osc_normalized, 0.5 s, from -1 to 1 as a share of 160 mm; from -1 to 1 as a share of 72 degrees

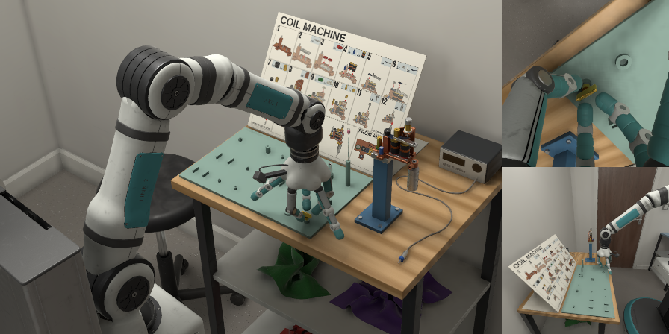R 552 -2 32, 0 0 -100, 99 11 0, 22, tips 0 -19 146, 113 -37 129, 11 16 146, -12 15 146, -111 -36 131. Base. Camera -444 -944 1162, 54 60 -59, 71 -70 -6

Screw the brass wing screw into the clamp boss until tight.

[-0.003, 0.005, -0.019, 0.000, 0.000, 0.000, 0.81, 0.000, 0.029, -0.001, 0.000, 0.000, 0.000, -0.020, -0.026, -0.002, 0.020, -0.022, -0.002, 0.000, 0.000, 0.000, 0.000, 0.000, 0.000]
